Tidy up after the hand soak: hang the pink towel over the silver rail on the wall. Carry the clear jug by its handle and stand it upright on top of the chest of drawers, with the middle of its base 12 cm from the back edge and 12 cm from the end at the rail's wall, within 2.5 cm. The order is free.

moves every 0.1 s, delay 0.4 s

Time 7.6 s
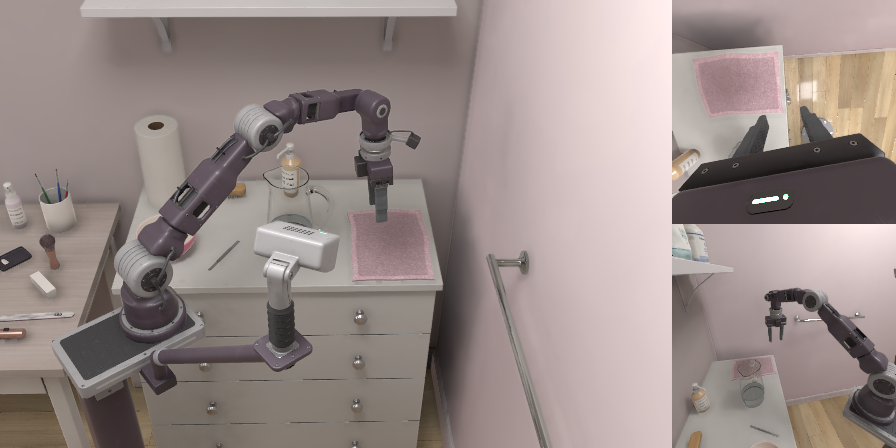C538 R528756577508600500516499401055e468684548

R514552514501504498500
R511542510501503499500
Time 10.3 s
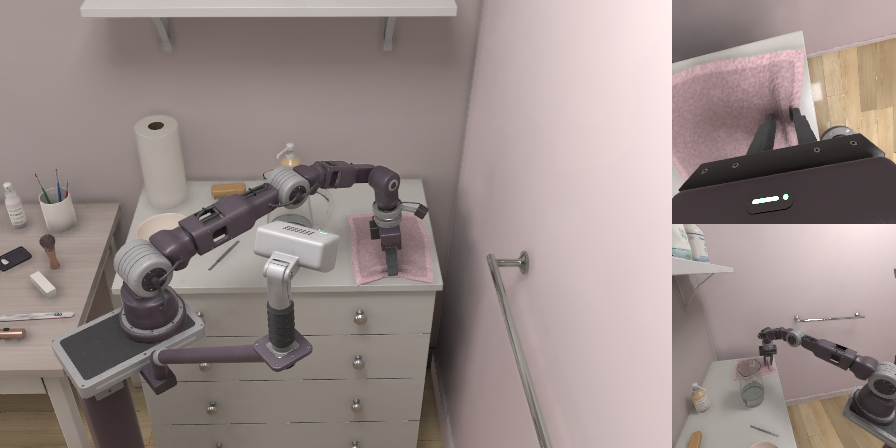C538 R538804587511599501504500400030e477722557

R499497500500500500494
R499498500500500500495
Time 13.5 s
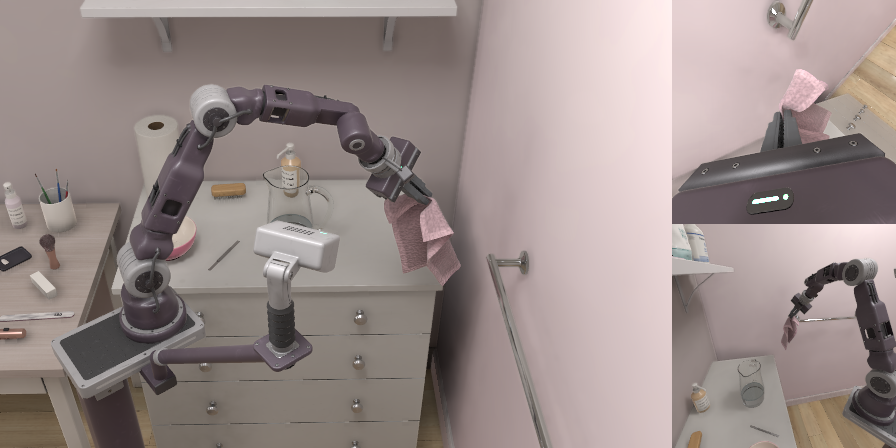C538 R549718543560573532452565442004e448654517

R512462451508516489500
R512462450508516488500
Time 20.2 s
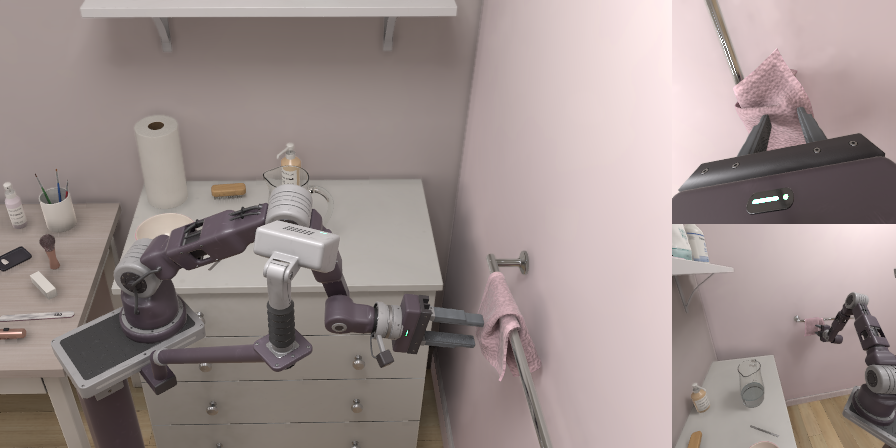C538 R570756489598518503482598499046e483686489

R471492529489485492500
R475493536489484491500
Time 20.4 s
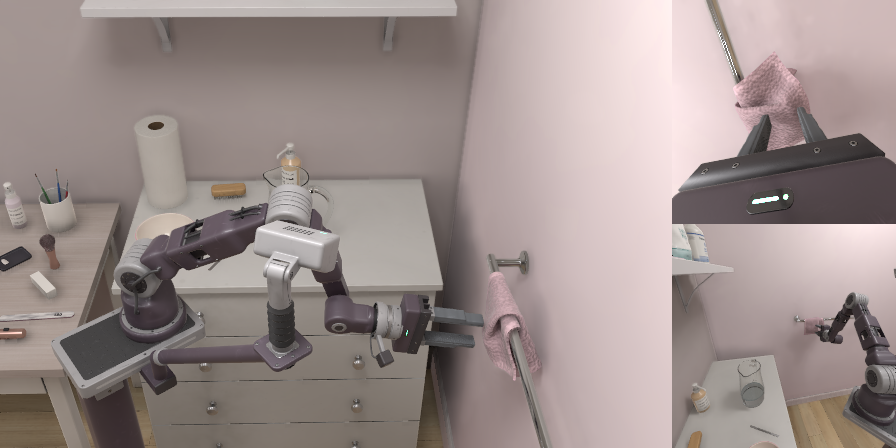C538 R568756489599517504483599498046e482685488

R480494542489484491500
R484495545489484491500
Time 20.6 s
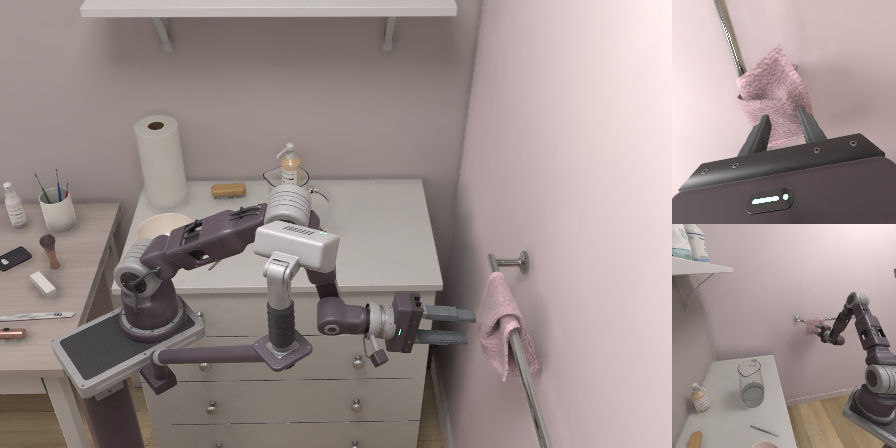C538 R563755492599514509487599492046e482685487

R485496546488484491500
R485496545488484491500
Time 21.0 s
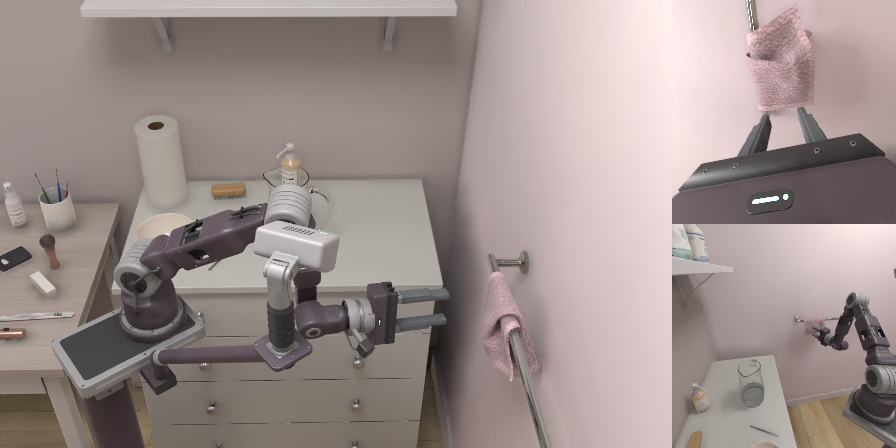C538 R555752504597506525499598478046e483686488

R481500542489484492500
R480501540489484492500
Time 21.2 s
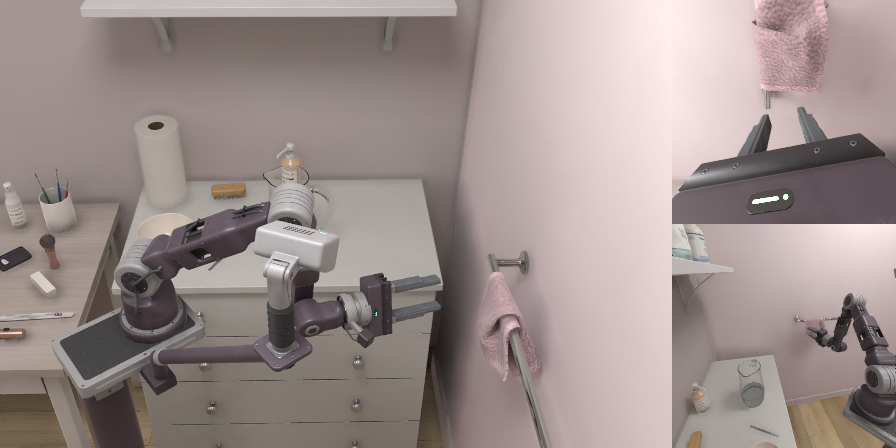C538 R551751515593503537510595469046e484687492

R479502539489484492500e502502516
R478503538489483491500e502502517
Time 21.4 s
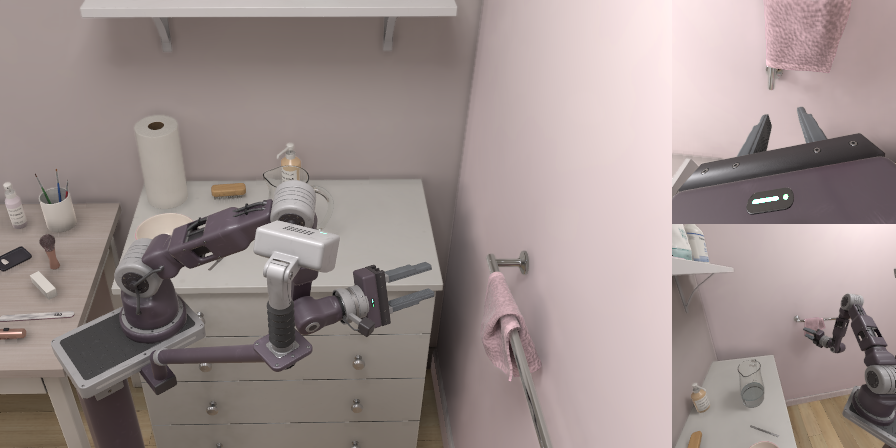C538 R548751523589501546518591463046e485687495

R478504537489484492500e501501516
R477505535489484492500e500500514
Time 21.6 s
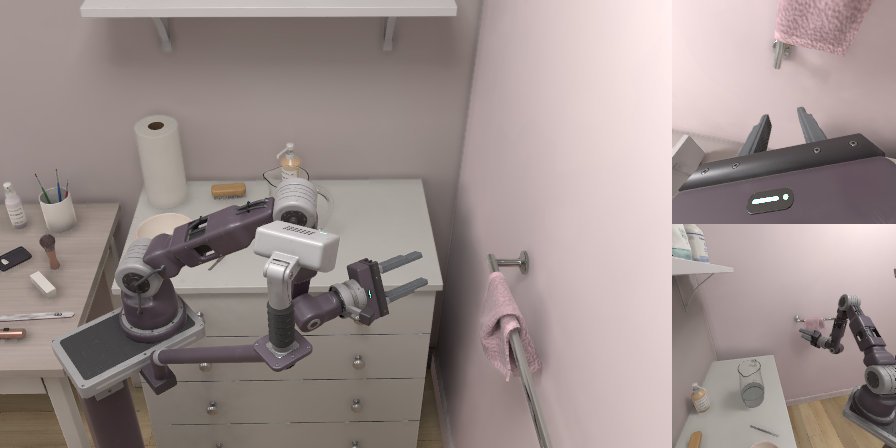C538 R544751532583500555527587459046e485687497

R476506534489484492500
R474507533488484491500
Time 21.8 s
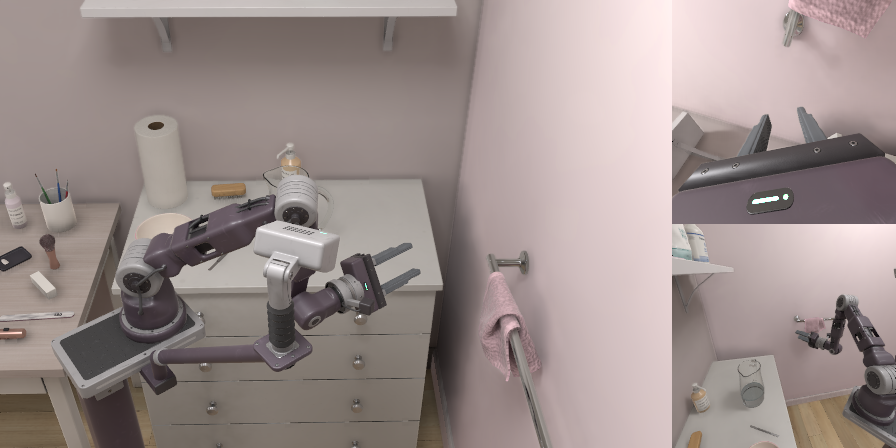C538 R540751539577501564536582456046e486688501

R473508533488484492500
R473508532489484492500
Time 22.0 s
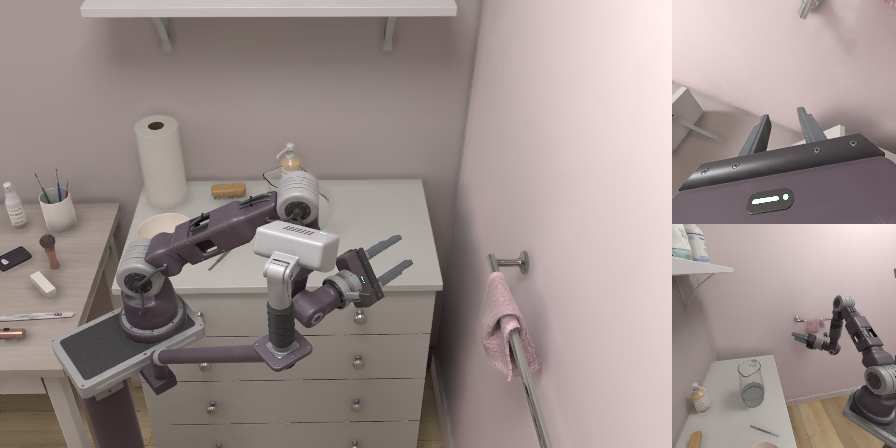C538 R536752546570502572545576454046e486688504

R472510531489484492500
R471510530489485492500
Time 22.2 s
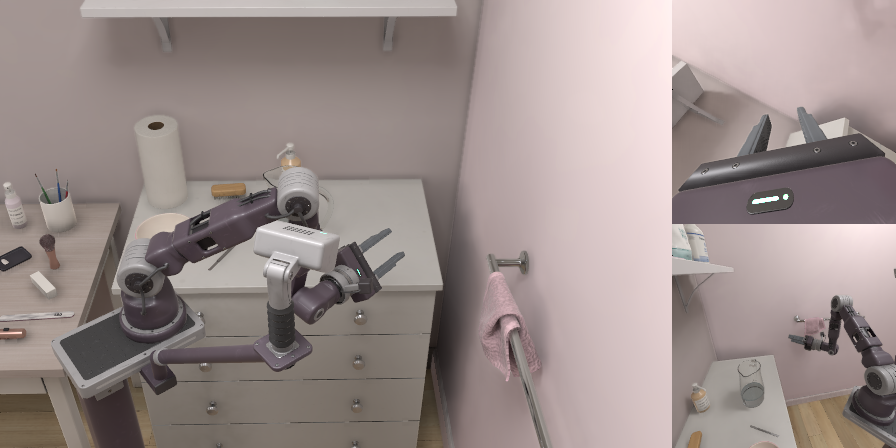C538 R531753553562504579555570454046e486688507

R470511529488485492500
R470512527489484492500
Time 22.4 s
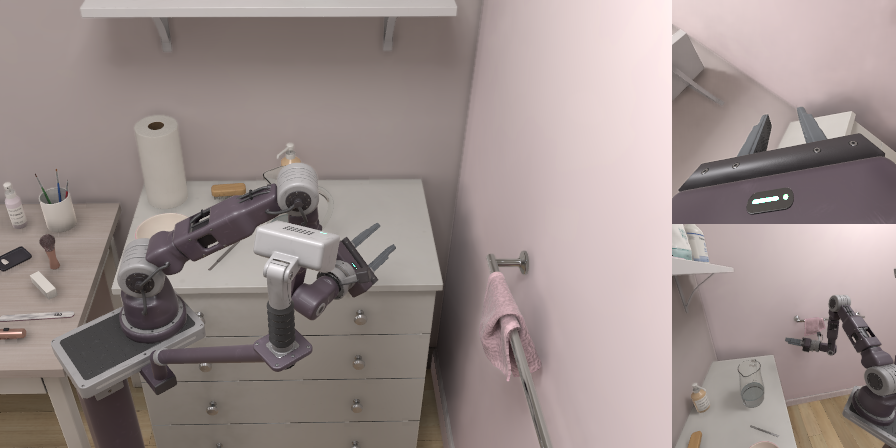C538 R526755559553507584563563455046e485687510

R469513527489484492500e493496522
R468514526489484492500e491495524
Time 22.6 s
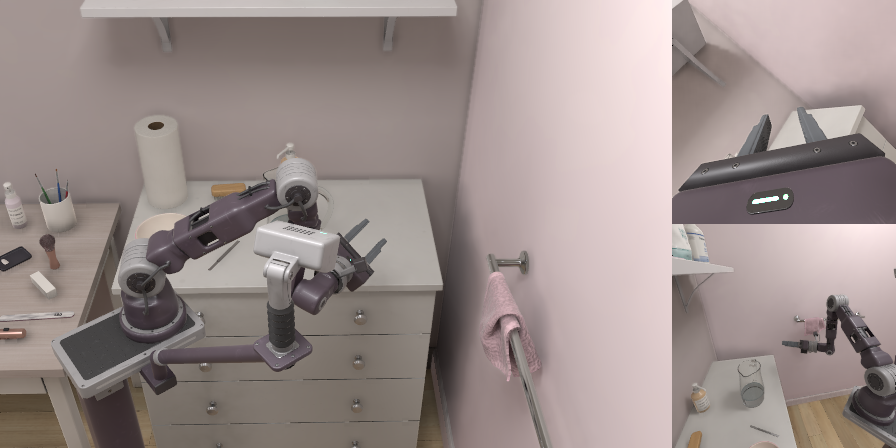C538 R522756564547509588569558457046e485687511

R467514525488485492500
R468514523489486492500
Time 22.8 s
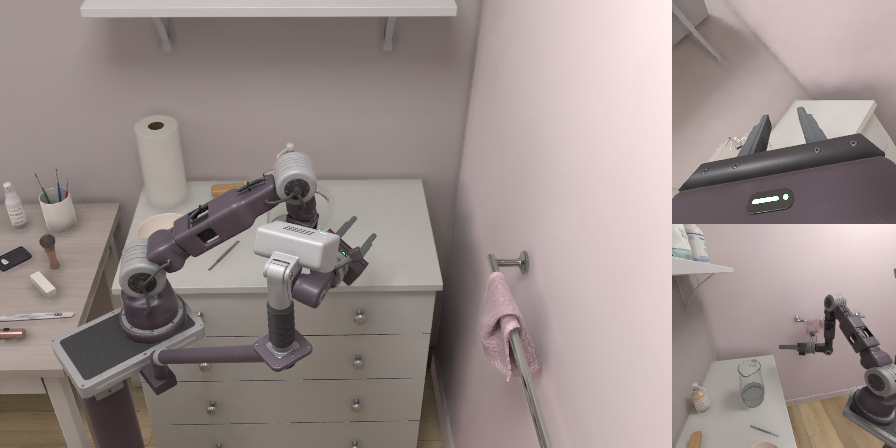C538 R515759571537516592578548461046e483685517

R474512518491488494500
R482509512494492496500
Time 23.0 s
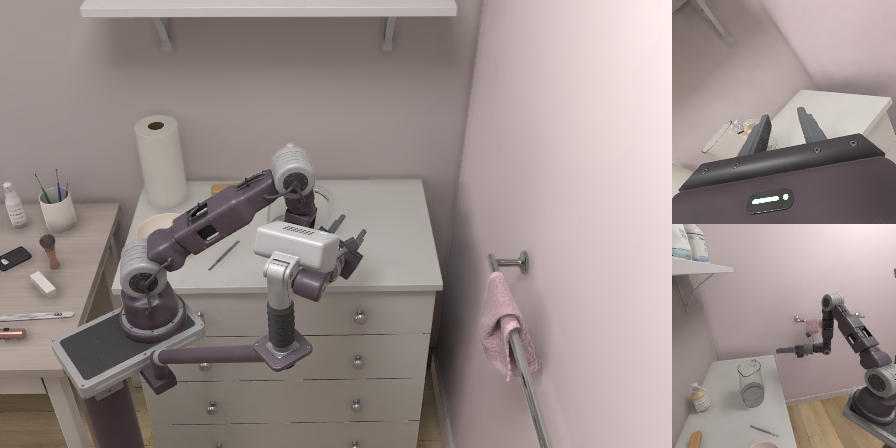C538 R509761577527521594585541466046e482685522

R491505506497495498500
hold
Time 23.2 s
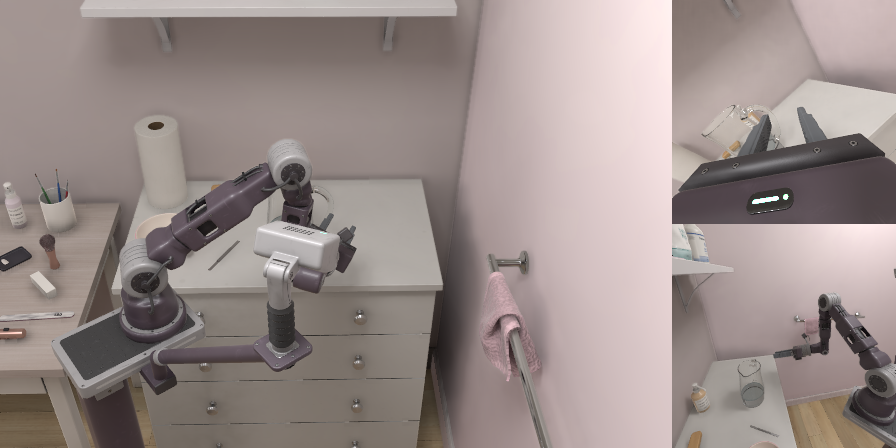C538 R504764580521525594589536470046e481684524

hold
hold
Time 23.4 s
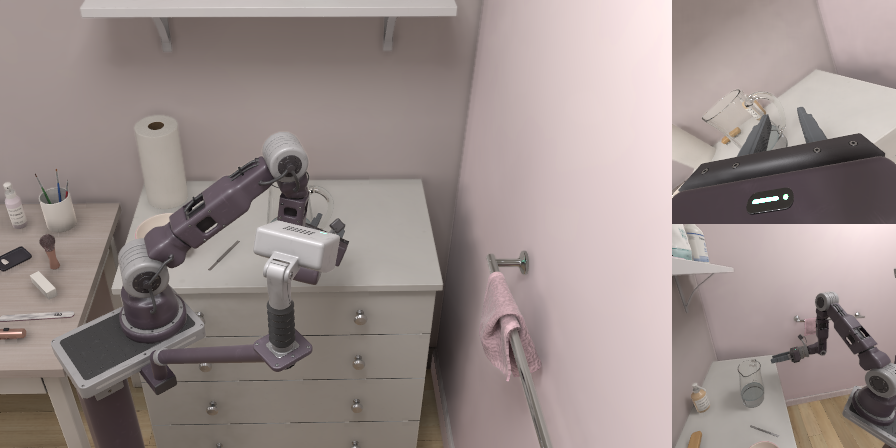C538 R498767585513531594593529477046e478683528

R500502505
R501504512
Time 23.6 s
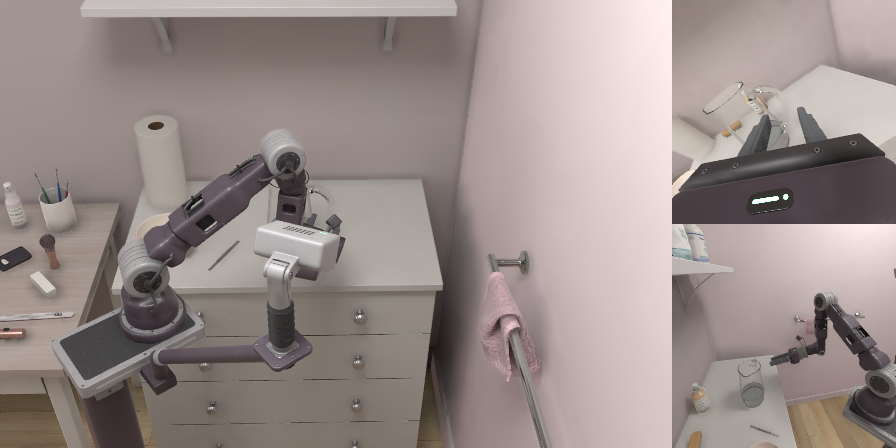C538 R496767586512533594594527479046e478683529

R502508524500501500500
R504511533
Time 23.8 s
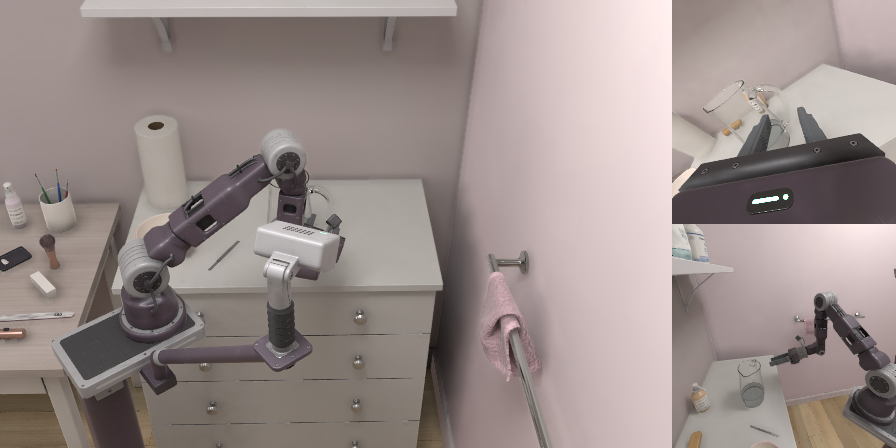C538 R496767586511533594594527479046e478683529

R504513537
R504513536
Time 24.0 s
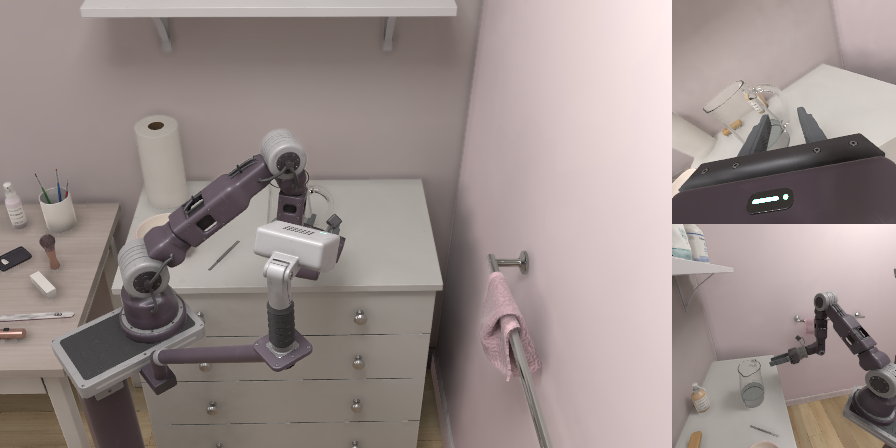C538 R496768587511533594594528479046e478684530

R504512535
R504511533
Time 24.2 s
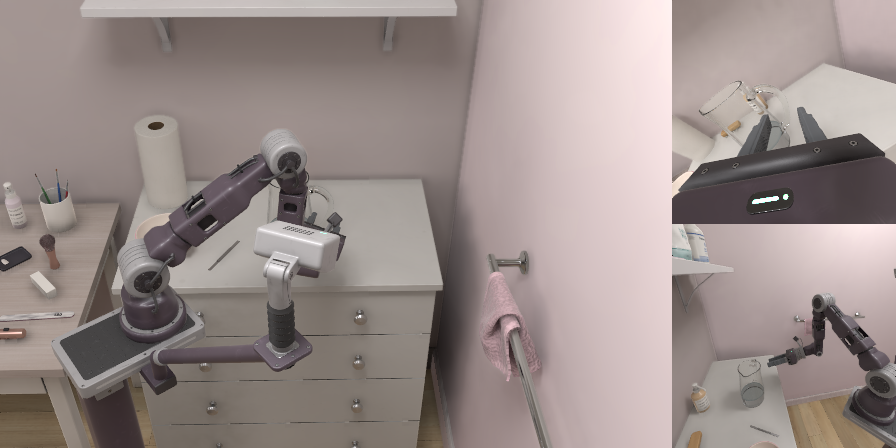C538 R497769592511533594594528479046e478686534

R503509526
R502506518
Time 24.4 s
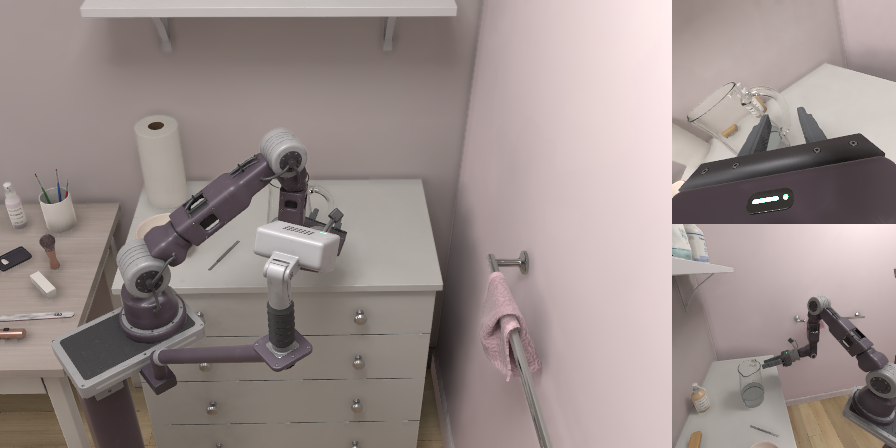C538 R498772599511533594594528479046e477689539

R501503509
R501501504
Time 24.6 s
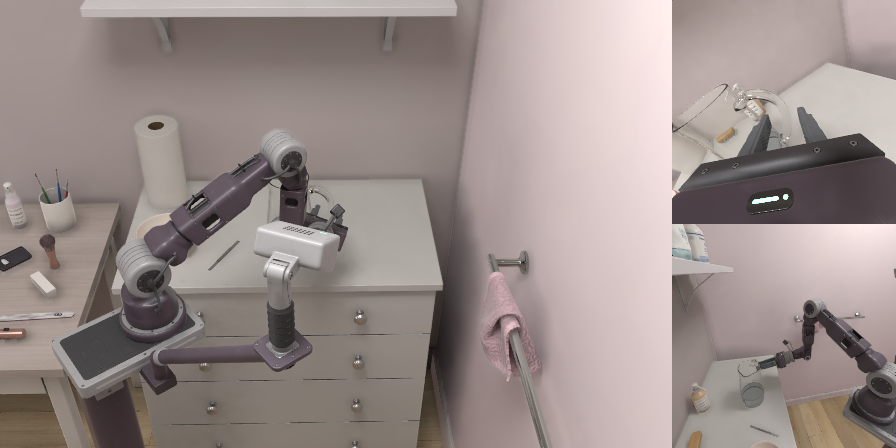C538 R499774606511533594594528479046e477692543

hold
R500500500500500500460
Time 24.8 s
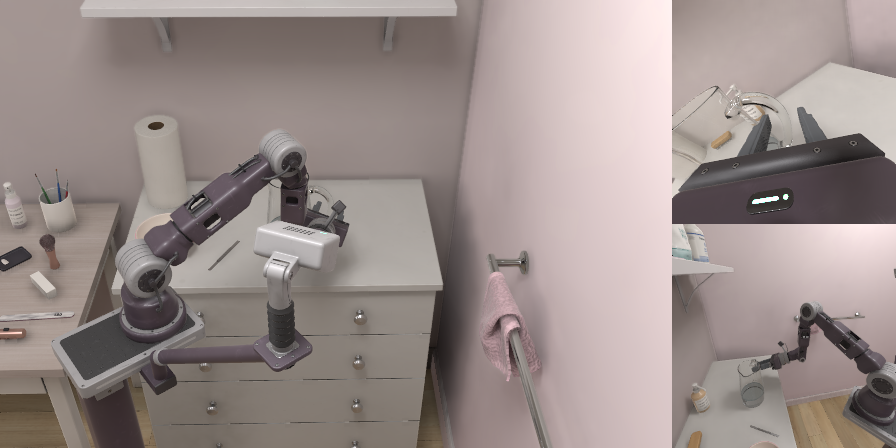C538 R499776611511533594594528479046e476693545

R500500500500500500460
R500500500500500500460
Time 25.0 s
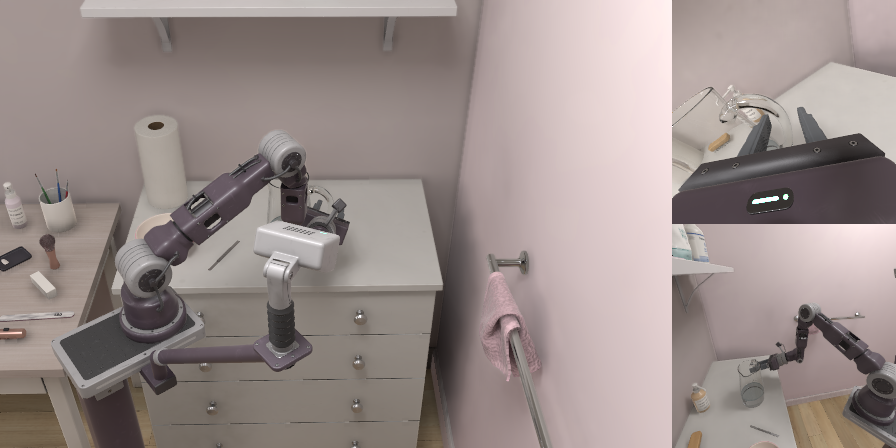C538 R499777612512533594594528479046e476693545

hold
hold
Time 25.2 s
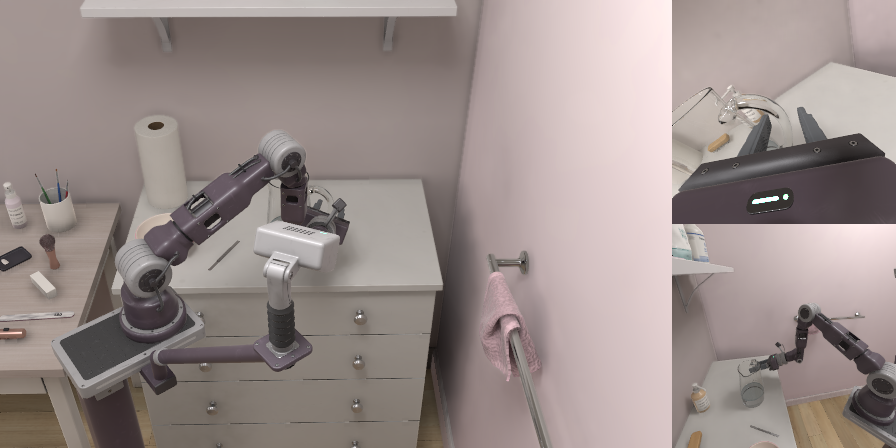C538 R499777612512533594594528479046e476694546

R500500500500500500474
hold
hold
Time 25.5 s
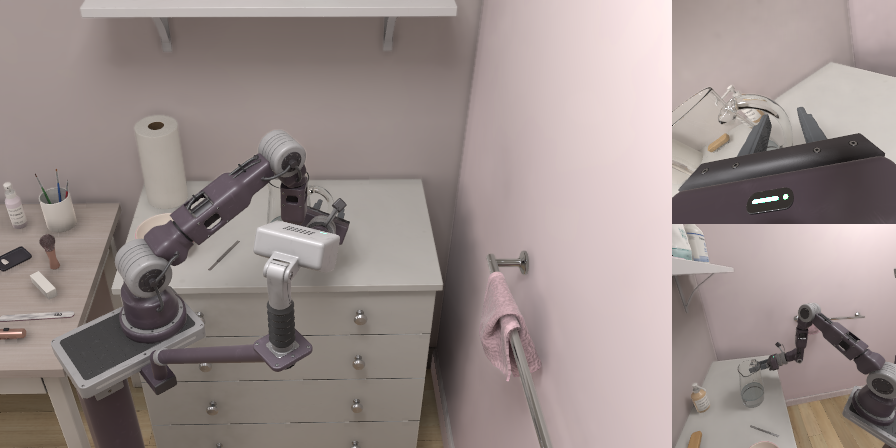C538 R499777613512533594594528479036e476694546

hold
hold
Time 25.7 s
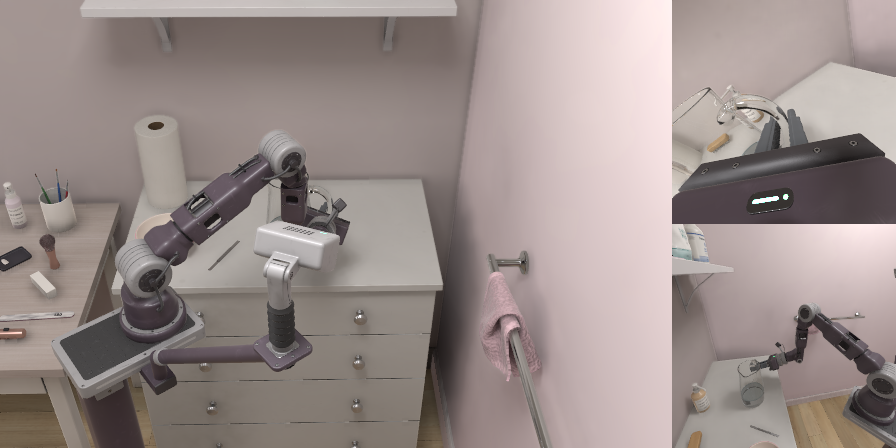C538 R500777612512533594594527479015e476694546

hold
hold
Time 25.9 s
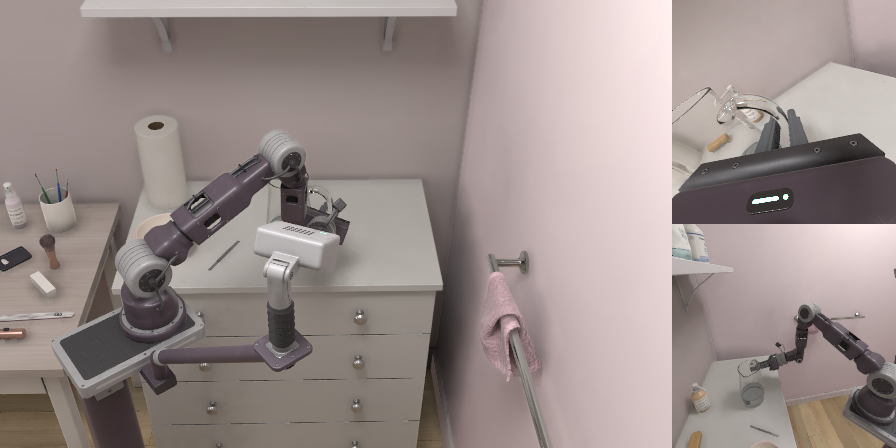C538 R500777612512533594594527479015e476694546

R499497500501500502500
R499494500502500505500e500498498
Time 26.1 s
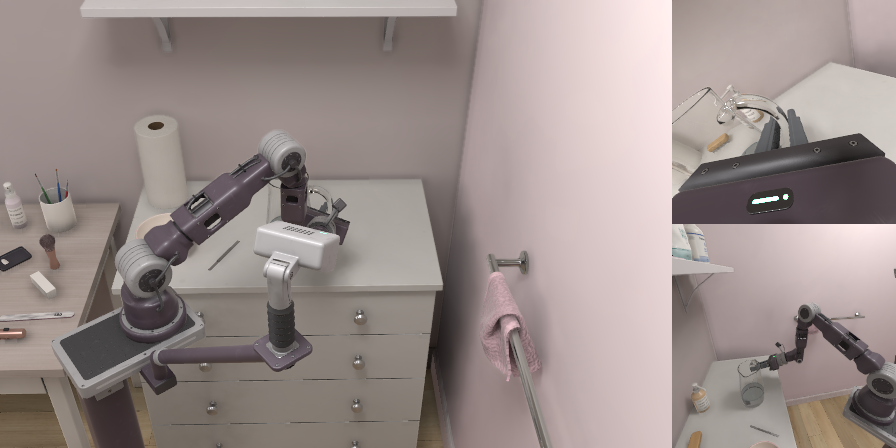C538 R500777612512533594594527479015e476694546

R499488500504500509500
R499482500507500513500
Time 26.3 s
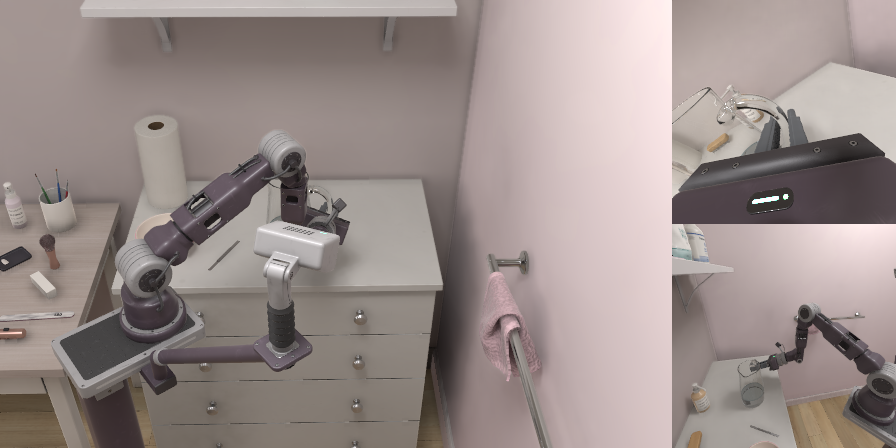C538 R500777612512533594594527479015e476694546

R499479501508499516500
R498479501508499517500
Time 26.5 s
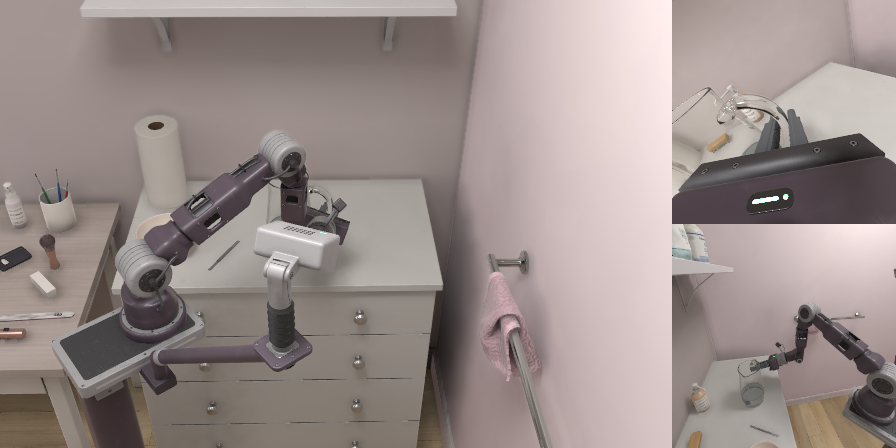C538 R499777612512533594594528479015e476694546

R499481500506499514500
R499486499505500511500
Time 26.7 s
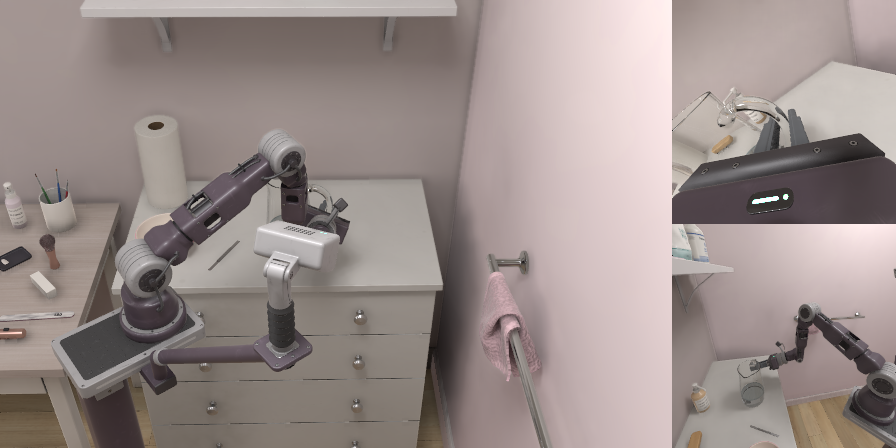C538 R499774612510530595592534480019e477693544

R500492499
hold
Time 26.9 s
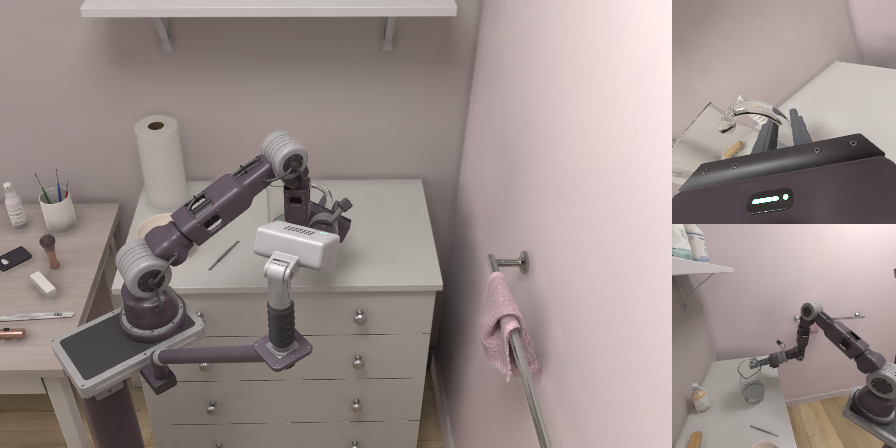C538 R499770613506526596588543482022e478692541

hold
hold
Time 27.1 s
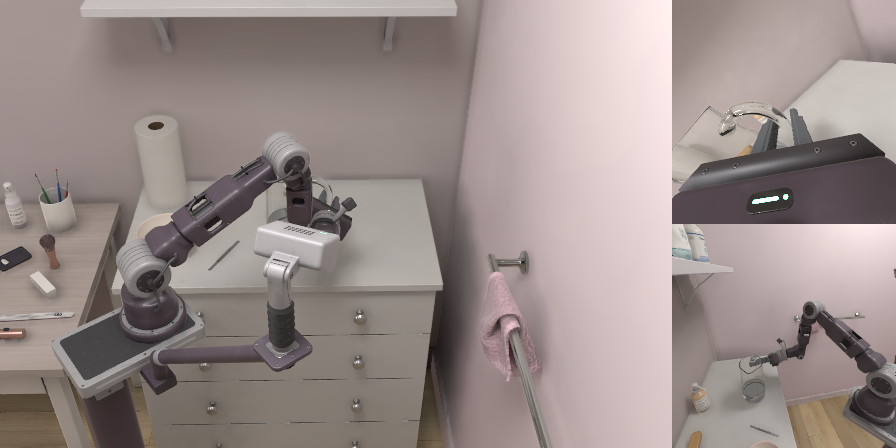C538 R499768613505524597586549484023e479691539

R504498501500502504500
R509498503500504505500
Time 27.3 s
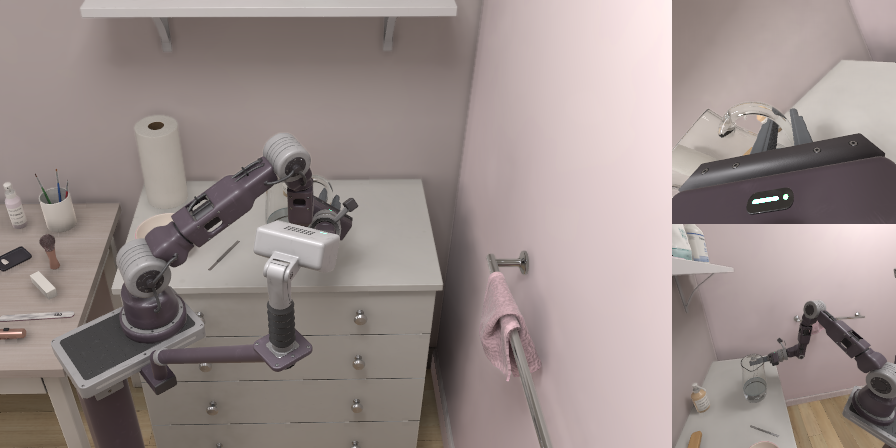C538 R499767613505523597585549484023e479691539

R519497506500506506500
R528497508500509507500
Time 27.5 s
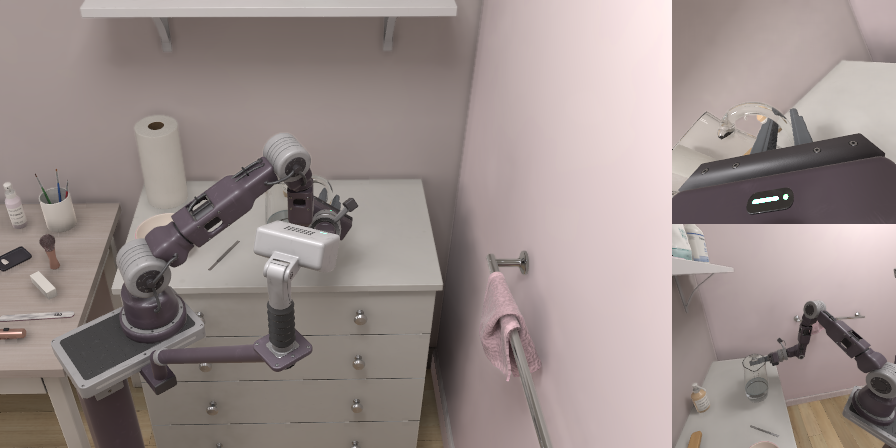C538 R499767613504523597586549485023e479691539

R538497511500513506500
R545497515500516506500
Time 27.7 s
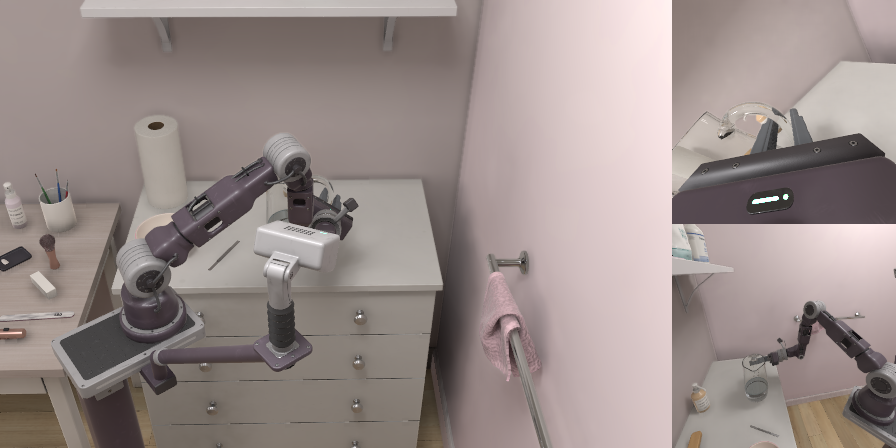C538 R501767613507523597585550482023e479692539

R548496517500517505500
R549496519501516505500
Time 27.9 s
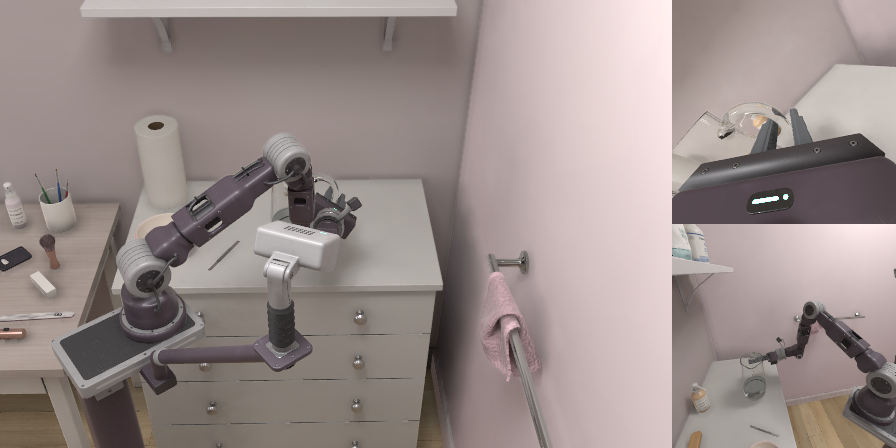C538 R506767615511523597583551478023e479692540

R548497520501516505500
R547497522501516505500
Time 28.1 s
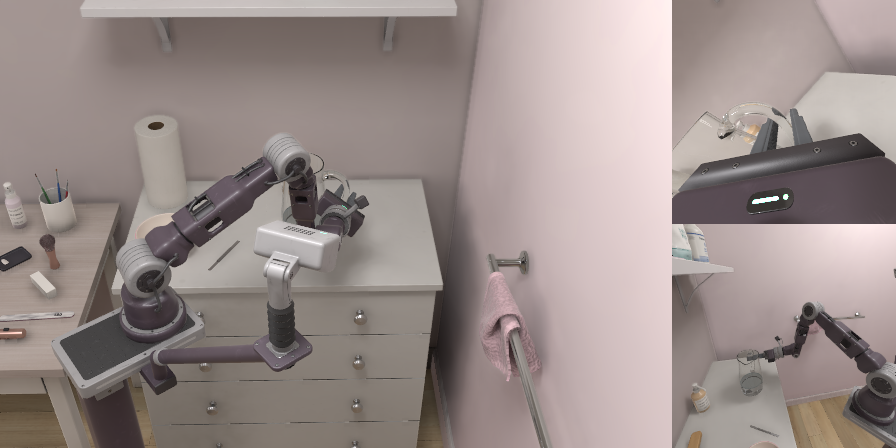C538 R512767617518523596581552472023e479693541

R544497524501515505500
R543497525502514505500
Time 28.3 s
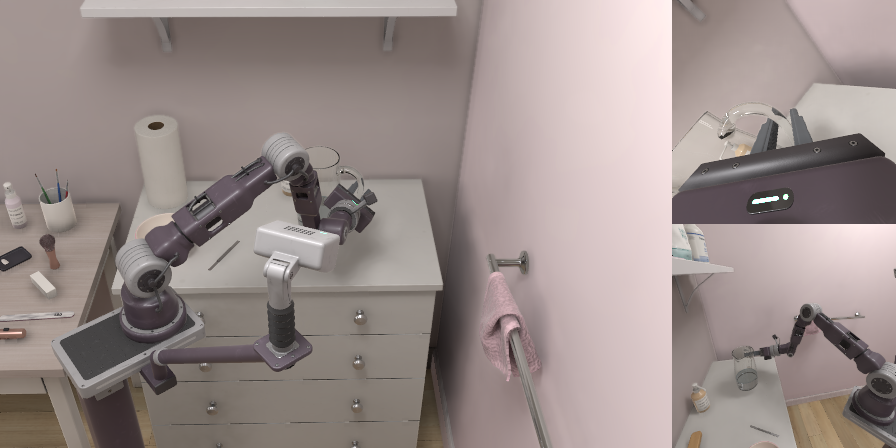C538 R521767620528524593577552463023e478694543

R542497527503513504500
R542498528503513503500
